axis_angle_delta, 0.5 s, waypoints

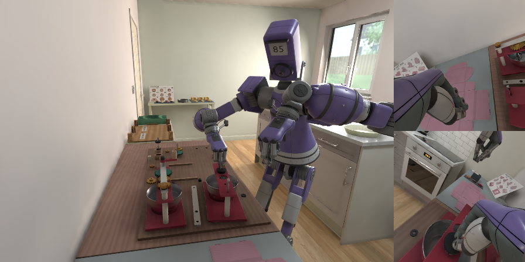R 469 -27 152, -1 8 -100, 46 88 7, 0, tips 14 39 124, 17 56 125, 7 45 63, -10 43 56. L 531 221 274, 0 0 -100, -100 0 0, 0, tips 14 -40 124, 24 -47 124, 6 -49 125, -10 -41 61. Base. Camera 1086 544 542, -62 -73 -28, -76 65 0

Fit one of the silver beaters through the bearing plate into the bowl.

right position: 0.0 -0.1 -0.7; rotation: 0.46 0.88 -0.13 1.3; gripper: 0.0; thumb: 0.4 1.5 -0.6; index: 0.2 -1.5 -0.6; middle: 0.0 0.0 0.0; ring: 0.0 0.0 0.0
left thumb: 0.1 -0.4 -0.1; index: 0.0 -0.2 0.0; middle: 0.1 0.1 -0.1; ring: 0.0 0.0 0.0
base: 0.0 0.0 0.0
